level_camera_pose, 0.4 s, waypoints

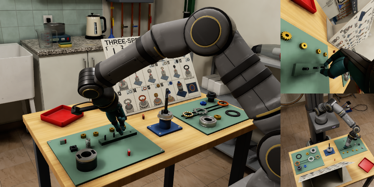R -47 394 719, 34 94 -6, 18 0 98, 4, tips 13 27 105, 13 51 105, 5 37 62. Base. Camera 422, 1 36 93, 100 -3 0
R488598430534594494518500598004t500500500i500500500m500500500 B500500500

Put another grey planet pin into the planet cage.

R488599430534594494518500598000t500503500i500496500
